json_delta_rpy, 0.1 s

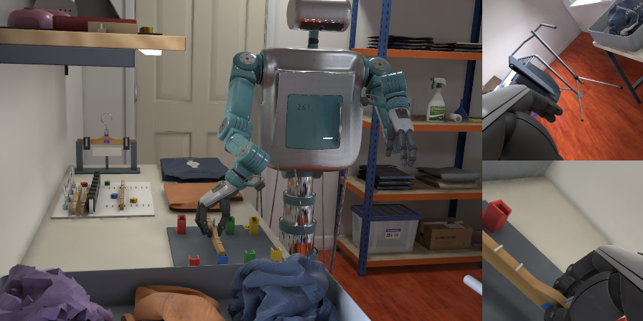R 577 -396 67, -1 0 -100, 5 -100 0, 8, tips 16 34 124, 24 57 125, 7 57 125. L 545 118 266, 0 0 -100, -100 0 0, 96, tips 15 12 123, 21 -106 124, 4 -106 125. Base. Camera 1902 -547 548, -96 16 -21, 15 99 4

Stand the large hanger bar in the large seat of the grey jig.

{"right": {"grip": 0.11, "thumb": {"thumb_x": -0.1, "thumb_y": -1.5, "thumb_z": 0.2}, "index": {"index_x": 0.3, "index_y": 1.8, "index_z": 0.2}, "middle": {"middle_x": 0.0, "middle_y": 2.1, "middle_z": 0.1}}}
